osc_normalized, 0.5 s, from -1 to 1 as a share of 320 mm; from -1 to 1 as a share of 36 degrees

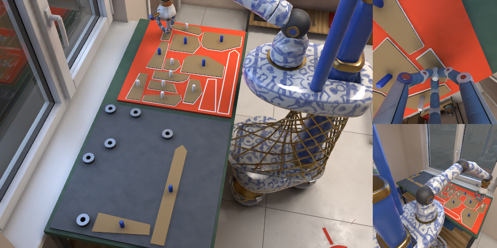R 621 -224 43, 0 -1 -100, 40 -91 1, 9, tips 0 -13 146, 12 7 146, -9 5 146. Base. Camera 227 1268 1233, 12 -61 -78, -98 -20 0

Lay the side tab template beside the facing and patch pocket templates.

[0.001, 0.001, -0.004, 0.000, 0.000, 0.000, 0.81, 0.000, -0.057, 0.026, 0.065, 0.037, 0.039, -0.062, 0.036, 0.040, 0.000, 0.000, 0.000]
